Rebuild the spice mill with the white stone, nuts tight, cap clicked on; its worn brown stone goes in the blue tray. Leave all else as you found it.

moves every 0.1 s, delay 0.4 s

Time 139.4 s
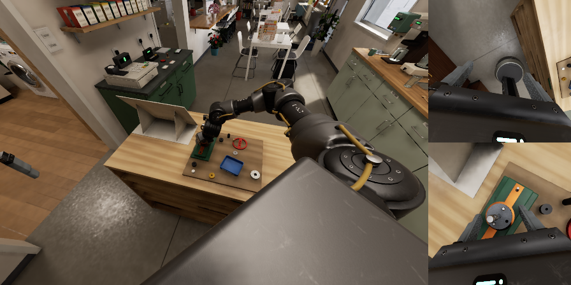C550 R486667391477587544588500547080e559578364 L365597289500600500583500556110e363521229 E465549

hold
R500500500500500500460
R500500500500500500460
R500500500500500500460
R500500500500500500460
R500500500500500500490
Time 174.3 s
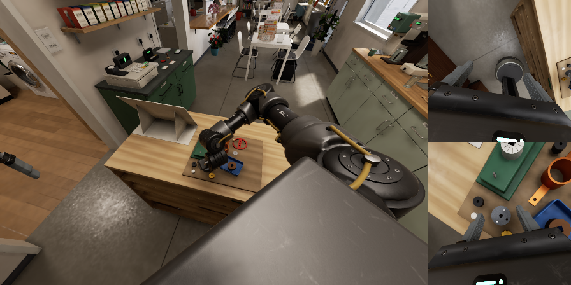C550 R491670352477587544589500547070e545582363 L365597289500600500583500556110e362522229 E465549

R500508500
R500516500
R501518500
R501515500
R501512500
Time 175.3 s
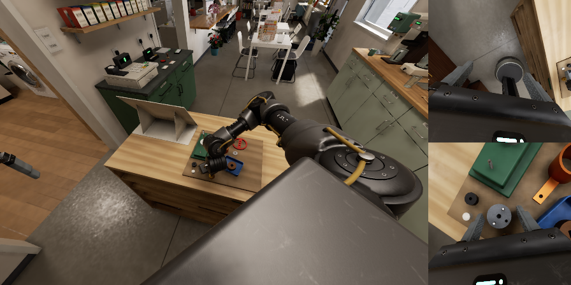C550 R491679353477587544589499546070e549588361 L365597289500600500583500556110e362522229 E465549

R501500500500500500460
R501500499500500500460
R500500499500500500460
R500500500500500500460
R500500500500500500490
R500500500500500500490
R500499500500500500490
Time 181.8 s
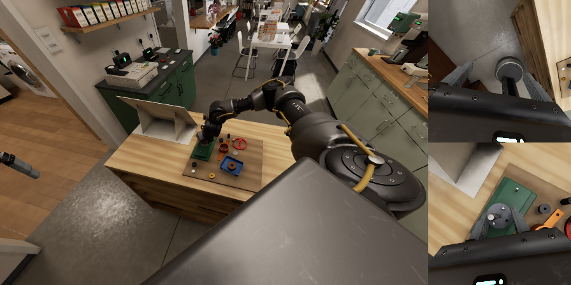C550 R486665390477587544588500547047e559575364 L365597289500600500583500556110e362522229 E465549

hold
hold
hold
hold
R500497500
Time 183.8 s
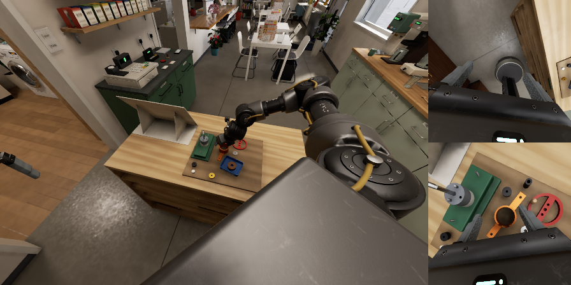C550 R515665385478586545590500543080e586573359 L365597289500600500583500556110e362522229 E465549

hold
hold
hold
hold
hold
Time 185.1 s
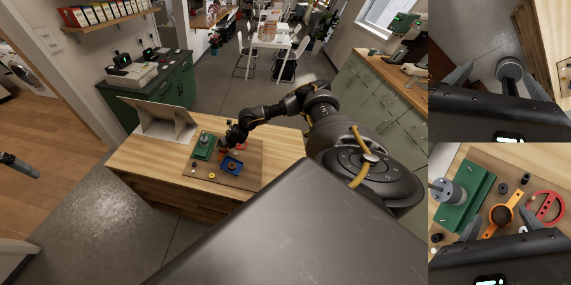C550 R516668385478586545590500543080e586575358 L365597289500600500583500556110e362522229 E465549

R500517500500505500500
R501516499500505500500
R501512500500504500500
R501509500
R500504500500501500500
hold
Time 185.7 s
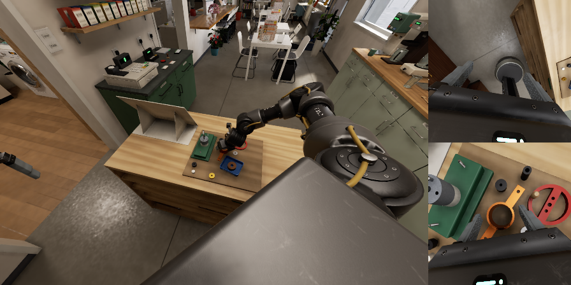C550 R516675385481586547593500537080e583578359 L365597289500600500583500556110e362522229 E465549

hold
R500500499500500500460
R500500499500500500460
R500500500500500500460
R500500500500500500460
R500500500500500500490
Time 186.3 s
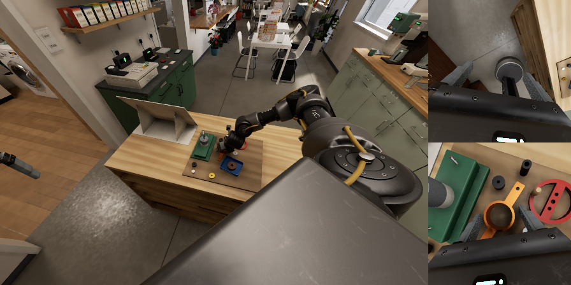C550 R516678385482587547594500535080e582580359 L365597289500600500583500556110e362522229 E465549

R500500500500500500490
R500499500500500500490
R500495500
R499488500
R496473501500499500500
R493459501500497500500
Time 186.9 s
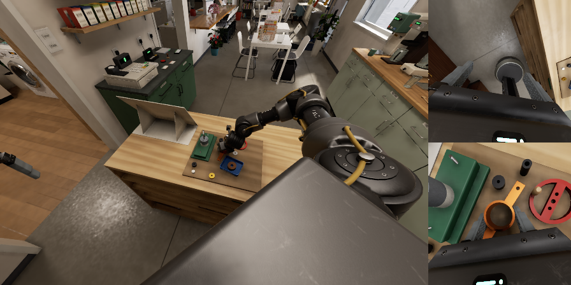C550 R516678385482587547594500535058e582580359 L365597289500600500583500556110e362522229 E465549

R486451502500496500500
R479448503500496500500e488471508
R473450505500496499500e479472510
R469453506500497499500e474474510
R466459506500497500500e472476509
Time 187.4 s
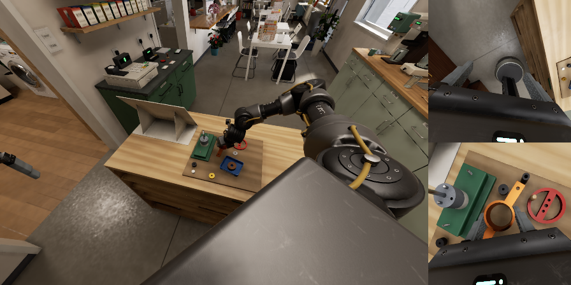C550 R513662386480587546592501538058e583572360 L365597289500600500583500556110e362522229 E465549

R467466506500497500500
R469473505500497500500
R471482505500497500500
R477497504501498500500
R484511503501498500500
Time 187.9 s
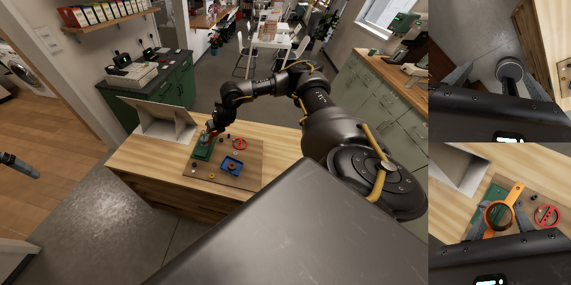C550 R497639389478587545590500544058e570559364 L366597289500600500583500556110e362522229 E465549

R492526501
R497536500
R501536500
R501529500
R501521499
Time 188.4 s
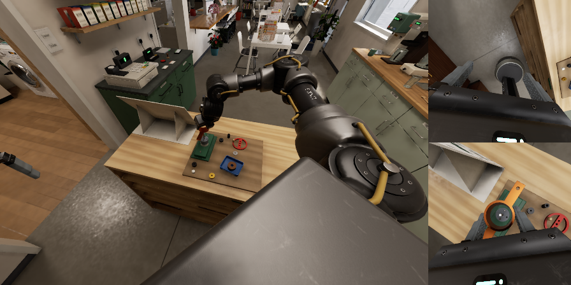C550 R486641391477587544588500548058e560560366 L366597289500600500583500556110e363522229 E465549

R500514499
R500507499e498500500
Re498498500
hold
hold
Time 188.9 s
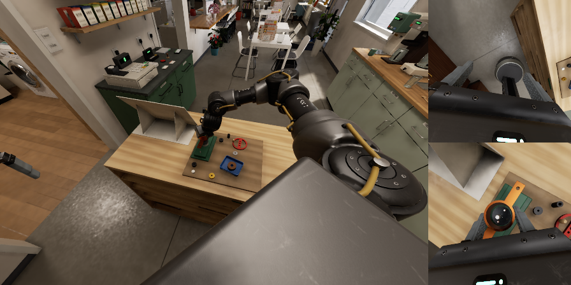C550 R486655391476587544588500548058e560570365 L365597289500600500583500556110e362522229 E465549

R501500499
R501500498
R501501499
R500503499
R500504500
R500506500
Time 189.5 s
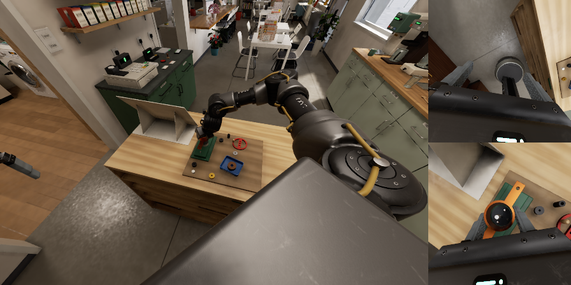C550 R486656391476587544588500548058e559569365 L365597289500600500583500556110e362522229 E465549

R500511500
R500517499
R501520499
R500518500
R500513499
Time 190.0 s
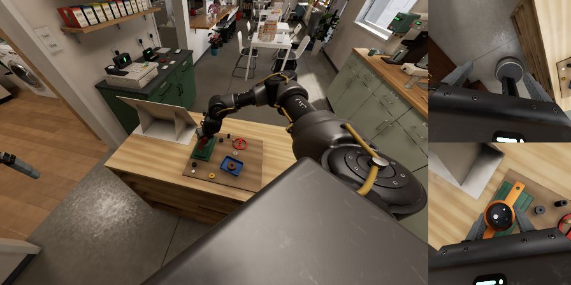C550 R486659391476587544588500548058e559572365 L365597289500600500583500556110e362522229 E465549

R500508500
R500504499
hold
hold
hold
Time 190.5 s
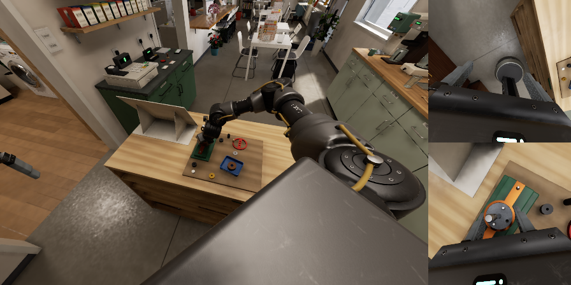C550 R486668391476587544588500548058e558577364 L365597289500600500583500556110e362522229 E465549

R500500500500501500522
hold
hold
hold
R500497500
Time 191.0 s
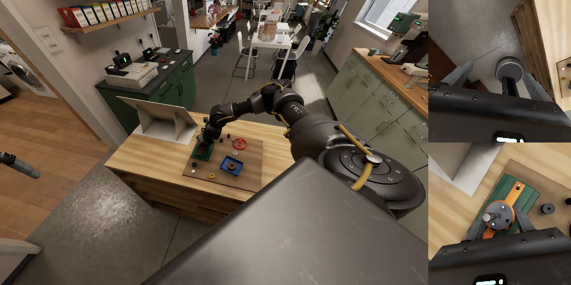C550 R486669391476586544588500547059e558577364 L365597289500600500583500556110e362522229 E465549

R500485500
R501471500499499500500
R502464500497494498500
R503463501494488496500
R507463503492485494500
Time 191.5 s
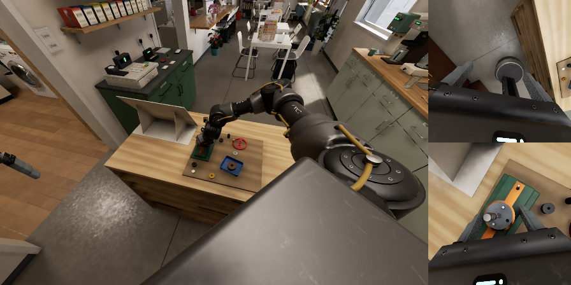C550 R486666390477586544588500547080e558576364 L365597289500600500583500556110e362522229 E465549

R513464505491484493500e510468501
R520467508491484493500
R526473512492484492500
R532486514492483492500
R535500515493484492500
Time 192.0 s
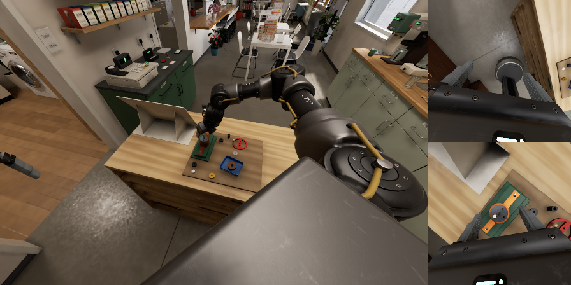C550 R490645392476593528575500566080e564561365 L365597289500600500583500556110e362522229 E465549

R533515515493484491500
R527525513494484490500
R519533509495484490500
R513536506496484491500
R508534503497486491500
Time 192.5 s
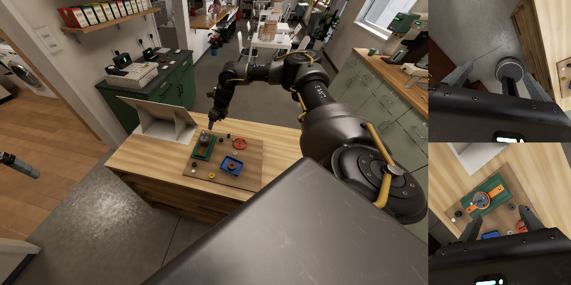C550 R507644400485599509552500586080e568555365 L365597289500600500583500556110e362522229 E465549

R505531501498488492500
R502528500499493496500
R501525500
R500521500
R500517500501500500500
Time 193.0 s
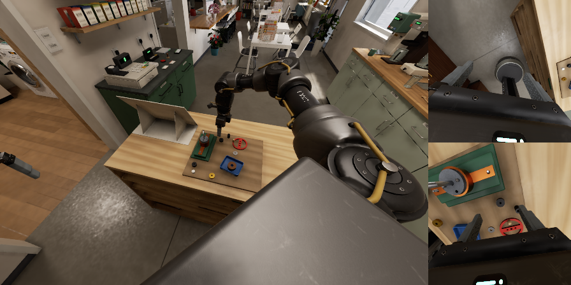C550 R513660402499600500529500596080e555563366 L365597289500600500583500556110e362522229 E465549

R500512500
R500509499
hold
R500501500
hold
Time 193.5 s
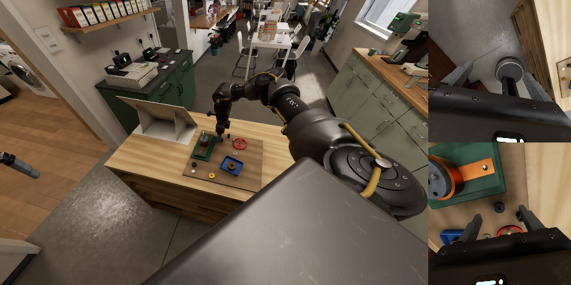C550 R513671402500600500527500596080e551570365 L365597289500600500583500556110e362522229 E465549

hold
R500508500500500500462
R501516500
R501518500
R501513500
R500507500
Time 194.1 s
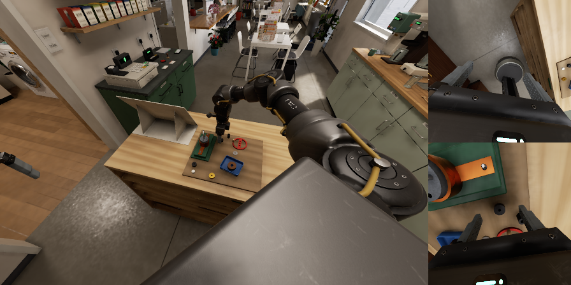C550 R513672402500600500527500596080e550571365 L365597289500600500583500556110e362522229 E465549

hold
hold
hold
R500499500500500500460
R500500500500500500460
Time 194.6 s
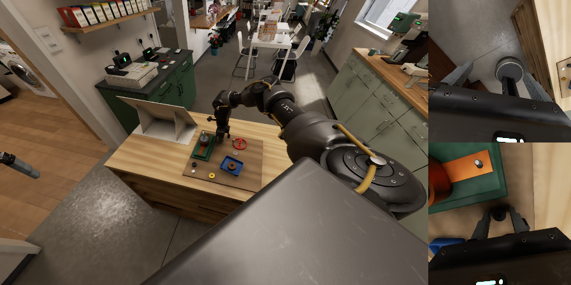C550 R513679402500600500527500596042e548575365 L365597289500600500583500556110e362522229 E465549

R500500500500500500460
hold
hold
hold
R500497500
R500493500
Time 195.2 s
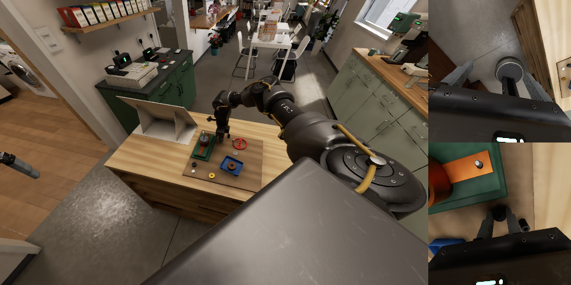C550 R513679402500600500527500596027e548575365 L365597289500600500583500556110e362522229 E465549

R498483500500498500500
R494472501500494500500
R487464503500491500500
R479463504499490500500
R473467506499490499500
R471474506500491499500
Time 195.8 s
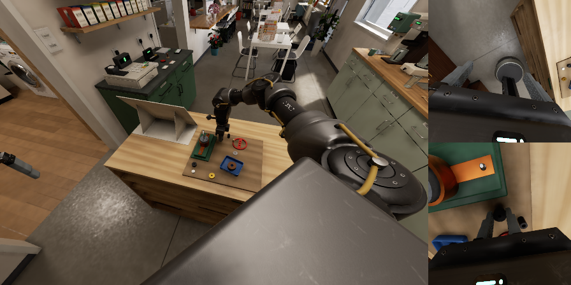C550 R511670402500600500522500598027e550570365 L365597289500600500583500556110e362522229 E465549

R472481506500493500500
R475488506500494500500
R480496505500494500500
R486504503501495500500
R492508502
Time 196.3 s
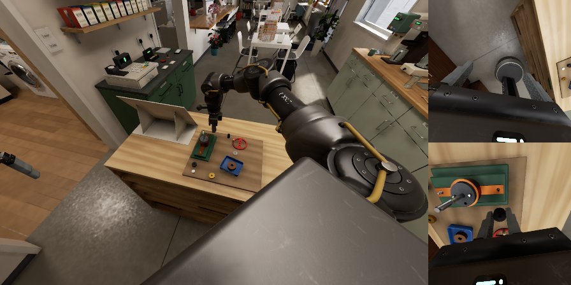C550 R498656405500600500507500600027e538561365 L366597289500600500583500556110e363522229 E465549

R497507501500499500500
R500504500
hold
hold
hold
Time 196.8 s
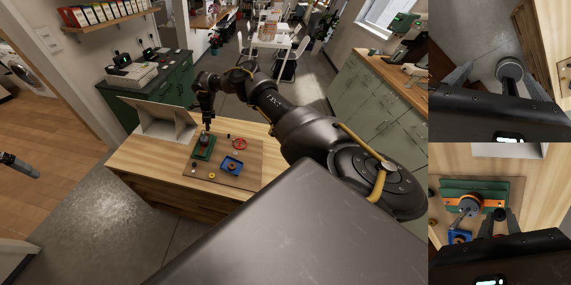C550 R492657407500600500500500600027e528563363 L365597289500600500583500556110e362522229 E465549

R500506500
R500513500
R500517500
R499515500
R500510500
R501506500
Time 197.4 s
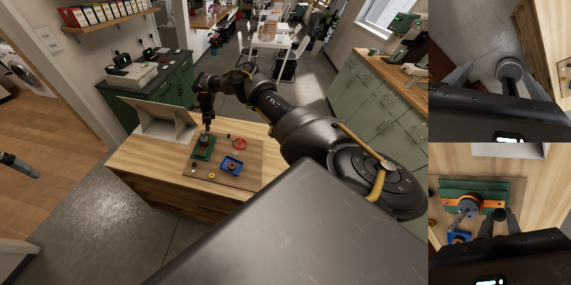C550 R492660407500600500500500600027e527566363 L365597289500600500583500556110e362522229 E465549

R500504500
R500505499
R500507500
R500508500
R500505500
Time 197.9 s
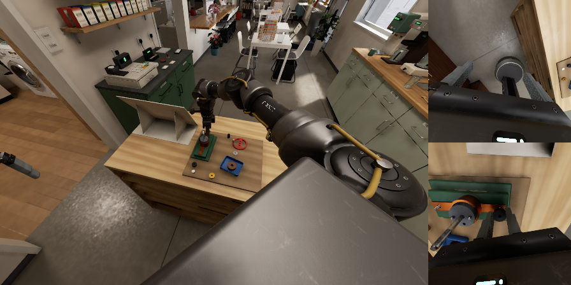C550 R492666407500600500500500600027e525570362 L365597289500600500583500556110e362522229 E465549

hold
hold
hold
R501503499500522500500
R501502499500544500500
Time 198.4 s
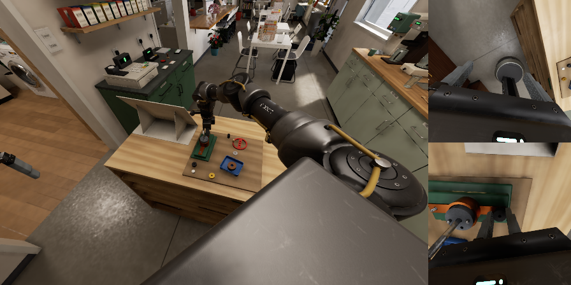C550 R491668407500600500500500600027e524572361 L365597289500600500583500556110e362522229 E465549

R501502499500553500500
R500502499500553500500
R500502499500553500500
R500502499500553500500
R500502499500553500500
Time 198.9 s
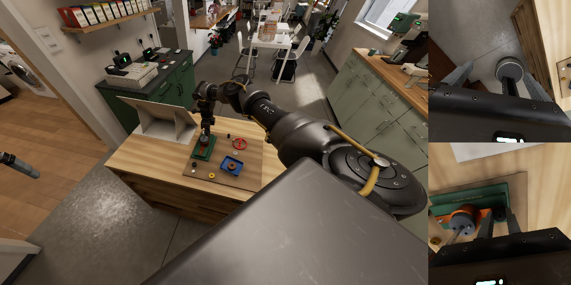C550 R492668407500600500549500587027e525574361 L365597289500600500583500556110e362522229 E465549

R500502499500553500500
R500502499500554500500e498504498
R500502499500554500500e499501499
R500502499500553500500
R500502499500552500500e500502500
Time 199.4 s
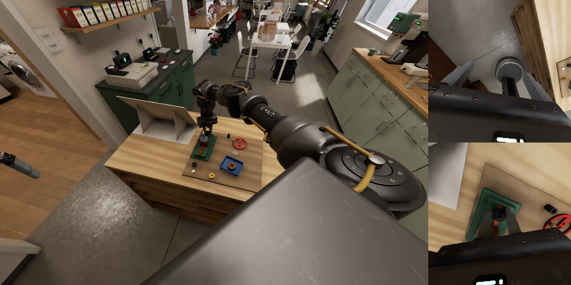C550 R492668407500600500598500519027e523578359 L365597289500600500583500556110e362522229 E465549

R500502499500553500500
R500502499500554501500e500501501
R499502499500554501500e501500501
R499502499500553501500e501501502
R499502499500553500500e500501500
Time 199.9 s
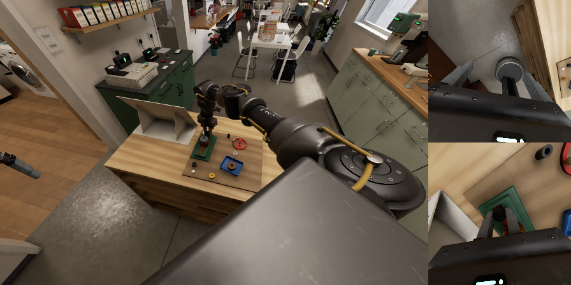C550 R492668407501600501571500429027e522579359 L365597289500600500583500556110e362522229 E465549

R499502499500553500500
R499501499500553501500e500502501
R499501500500553501500e501501501
R499501500500554500500e501498500
R499501500500553500500
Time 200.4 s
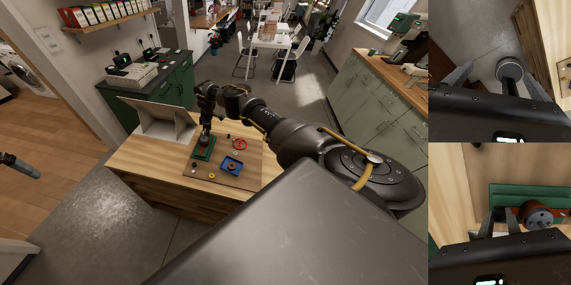C550 R492668407501600500471500404026e522579359 L365597289500600500583500556110e362522229 E465549

R499501500500552500500e501500499
R500501500500552500500
R500501500500553500500
R500501500500550500500
R500501500500531500500
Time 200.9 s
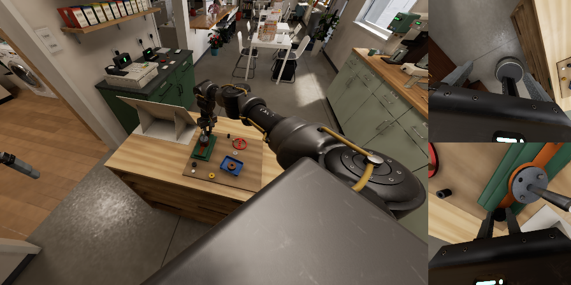C550 R492668407500600500404500471026e522578359 L365597289500600500583500556110e362522229 E465549

R500501500500512500500
hold
hold
R500501500500500500516
hold
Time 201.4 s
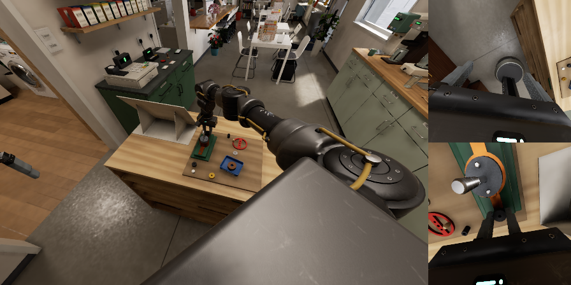C550 R492668407500600500407500536026e520580358 L365597289500600500583500556110e362522229 E465549

hold
hold
R501500500500496500500
R501499500500477500500
R500499500500456500500
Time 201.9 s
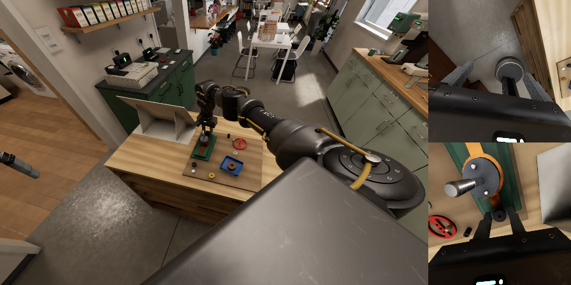C550 R492668407500600500407500537042e520580358 L365597289500600500583500556110e362522229 E465549

R500499500500446500500e508491504
R500500500500445501500
R501500499500446500500
R500500500500445500500
R500500500500445500500
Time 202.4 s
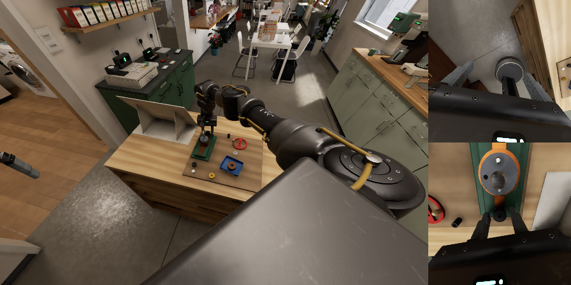C550 R491668407500600500401500484042e522578359 L365597289500600500583500556110e362522229 E465549

R499500500500445500500
R500499500500445500500
R500500500500445500500
R500499500500446500500
R500500500500445500500
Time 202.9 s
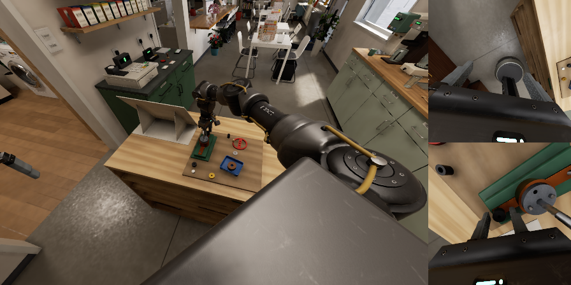C550 R492668407500600500462500408042e524574361 L365597289500600500583500556110e362522229 E465549

R500499500500445500500e500497500
R501500500500445500500
R501500500500445500500e502500500
R500500500500445501500
R500500500500445501500e502501501
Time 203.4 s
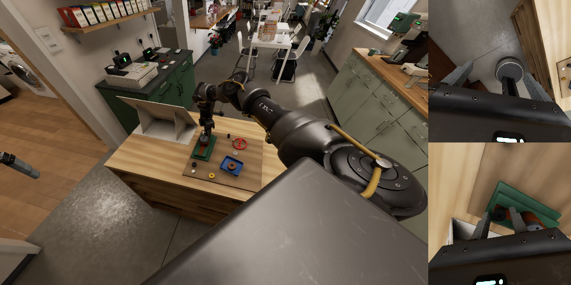C550 R491668407500600500559500419042e524571361 L365597289500600500583500556110e362522229 E465549

R500500500500445500500e499502499
R500500500500446500500e499502499
R499500500500445500500e499501499
R500500500500444500500e500500499
R500500500500445500500e500499499
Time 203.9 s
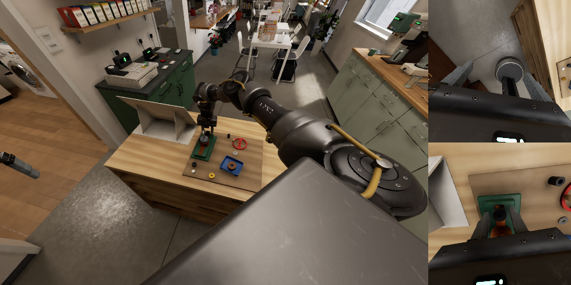C550 R492668407500600500600500508042e524570361 L365597289500600500583500556110e362522229 E465549

R501500500500445500500e501499500
R501500500500444500500e501500500
R500499500500445500500e501500499
R500499500500445501500e502500501
R500500500500445500500
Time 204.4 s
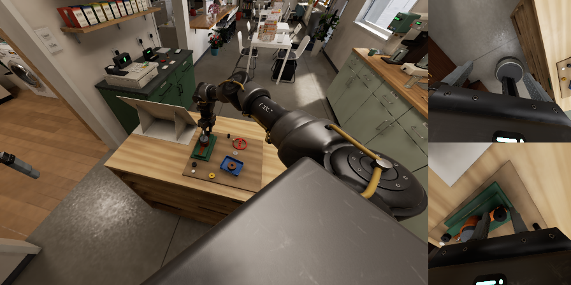C550 R492668407501600500536500593042e524570361 L365597289500600500583500556110e362521229 E465549

R500501500500448500500
R500500499500468500500
R500499500500488500500
hold
R500500500
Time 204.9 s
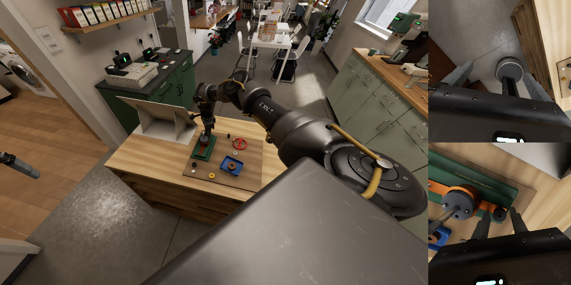C550 R491669407500600500449500586042e524569361 L365597289500600500583500556110e362522229 E465549

R501500500500501500460
R500500500500501500460
R500500500500500500460
R500500499500500500472
R500500499500504500500
R500500499500522500500
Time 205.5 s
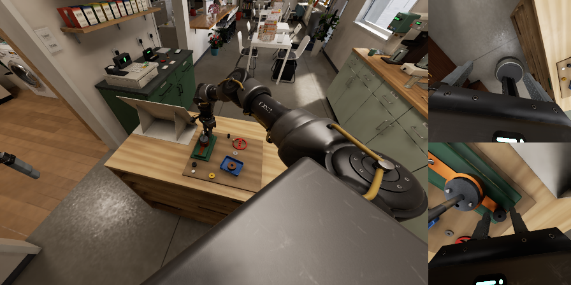C550 R492669407500600500440500580035e524568361 L365597289500600500583500556110e362522229 E465549

R500500499500542500500
R500500500500552500500
R500500500500553500500
R500500500500554500500
R500500500500554500500
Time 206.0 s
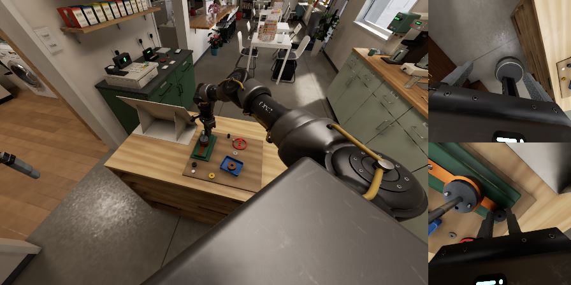C550 R492669407500600500469500595027e524570361 L365597289500600500583500556110e362522229 E465549

R500500499500553500500
R500500499500554500500
R500500499500553500500
R500500499500554500500
R500500499500553500500
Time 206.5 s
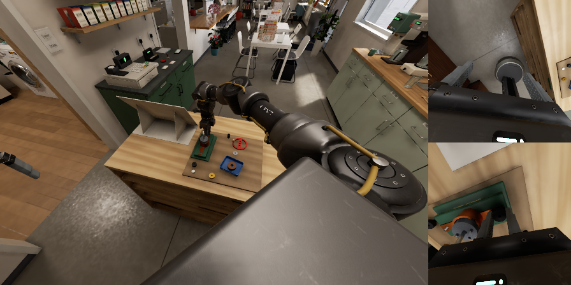C550 R492669407500600500555500584027e523575360 L365597289500600500583500556110e362522229 E465549

R500500499500553500500e500503499
R500500499500554500500e501500501
R500500499500553500500
R500500499500554500500e500500501
R500500499500554500500
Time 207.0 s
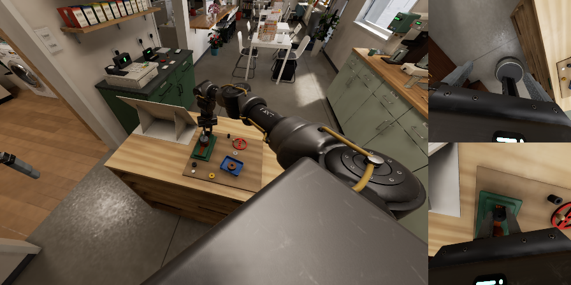C550 R492669407500600500599500489027e522579359 L365597289500600500583500556110e362522229 E465549

R500500499500554500500e500500501
R500500499500553500500
R500500499500554500500e500500501
R500500499500554500500
R500500499500554500500e499500501
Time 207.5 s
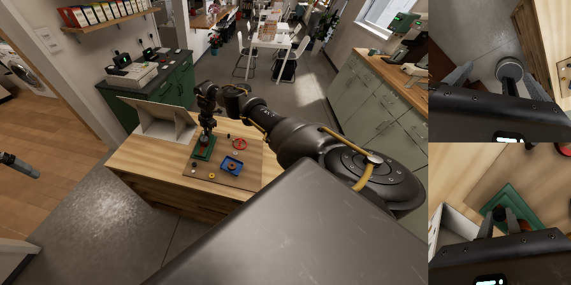C550 R492669407500600500553500416027e522579359 L365597289500600500583500556110e362522229 E465549

R500500499500554500500e499500501
R500500499500553500500e499500501
R500500499500553500500
R500500499500554500500e498501500
R500500499500554500500e499500501
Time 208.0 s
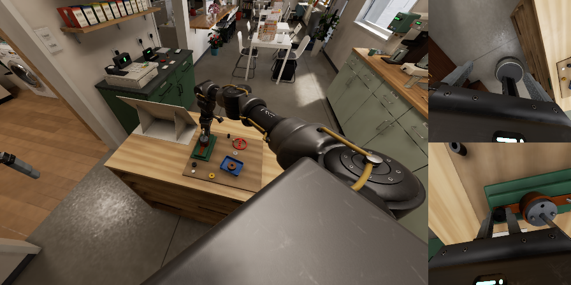C550 R492669407500600500458500409027e522579359 L365597289500600500583500556110e362522229 E465549

R500500500500553500500
R500500500500550500500
R500500499500532500500
R500500499500512500500
hold
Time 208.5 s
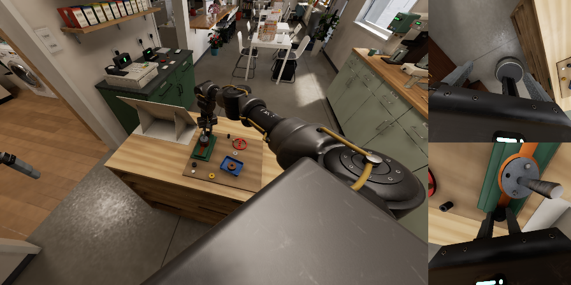C550 R492669407500600500401500486027e522580359 L365598289500600500583500556110e362522229 E465549

hold
R500500499500500500515
hold
hold
hold
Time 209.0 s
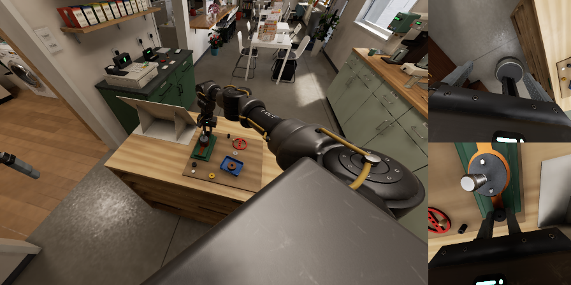C550 R492669407500600500403500525027e522580358 L365597289500600500583500556110e362522229 E465549

hold
R500499500500499500500
R500500501500496500500
R500500501500478500500
R500500500500458500500e505495503
R501499500500447500500
